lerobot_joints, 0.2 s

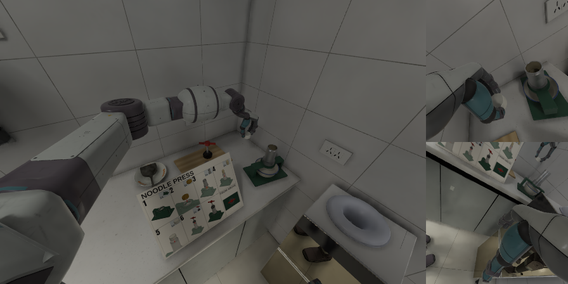R joints -34 12 22 138 48 -73 -42, 244 -300 25, -1 -1 -100, 82 58 -1, 119, tips 21 -14 152, 30 130 154, 6 130 154. L joints 88 30 -88 73 78 -49 8, 857 66 248, 0 0 -100, -80 60 0, 37, tips 22 -29 153, 30 -85 155, 6 -86 154. Torso joints 568. Base. Head 18 38. Camera 109 27 754, 74 25 -62, 31 -95 0
{"right_j1.pos": -33.6, "right_j2.pos": 12.0, "right_j3.pos": 22.5, "right_j4.pos": 137.7, "right_j5.pos": 47.8, "right_j6.pos": -73.1, "right_j7.pos": -42.4, "right_grip.pos": 100, "right_thumb_x.pos": 21.3, "right_thumb_y.pos": -13.6, "right_thumb_z.pos": 151.9, "right_index_x.pos": 29.9, "right_index_y.pos": 129.6, "right_index_z.pos": 153.6, "right_middle_x.pos": 5.8, "right_middle_y.pos": 130.3, "right_middle_z.pos": 154.5, "left_j1.pos": 88.1, "left_j2.pos": 30.4, "left_j3.pos": -88.0, "left_j4.pos": 72.9, "left_j5.pos": 78.5, "left_j6.pos": -48.9, "left_j7.pos": 7.9, "left_grip.pos": 31, "left_thumb_x.pos": 21.6, "left_thumb_y.pos": -28.6, "left_thumb_z.pos": 152.9, "left_index_x.pos": 30.0, "left_index_y.pos": -85.5, "left_index_z.pos": 154.8, "left_middle_x.pos": 5.8, "left_middle_y.pos": -86.4, "left_middle_z.pos": 154.4, "t1.pos": 568.2, "forward.pos": 0.0, "left.pos": 0.0, "turn_left.pos": 0.0, "pan.pos": 18.3, "tilt.pos": 38.4}

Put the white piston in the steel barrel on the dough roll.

{"right_j1.pos": -33.5, "right_j2.pos": 12.1, "right_j3.pos": 22.5, "right_j4.pos": 137.7, "right_j5.pos": 47.9, "right_j6.pos": -73.1, "right_j7.pos": -42.4, "right_grip.pos": 100, "right_thumb_x.pos": 21.2, "right_thumb_y.pos": -13.5, "right_thumb_z.pos": 151.9, "right_index_x.pos": 30.0, "right_index_y.pos": 129.5, "right_index_z.pos": 153.6, "right_middle_x.pos": 5.7, "right_middle_y.pos": 130.2, "right_middle_z.pos": 154.5, "left_j1.pos": 89.5, "left_j2.pos": 27.6, "left_j3.pos": -88.4, "left_j4.pos": 75.3, "left_j5.pos": 76.3, "left_j6.pos": -50.3, "left_j7.pos": 12.5, "left_grip.pos": 19, "left_thumb_x.pos": 22.5, "left_thumb_y.pos": -39.1, "left_thumb_z.pos": 151.1, "left_index_x.pos": 29.7, "left_index_y.pos": -78.8, "left_index_z.pos": 153.5, "left_middle_x.pos": 6.0, "left_middle_y.pos": -82.9, "left_middle_z.pos": 153.5, "t1.pos": 567.4, "forward.pos": 0.0, "left.pos": 0.0, "turn_left.pos": 0.0, "pan.pos": 18.2, "tilt.pos": 38.4}
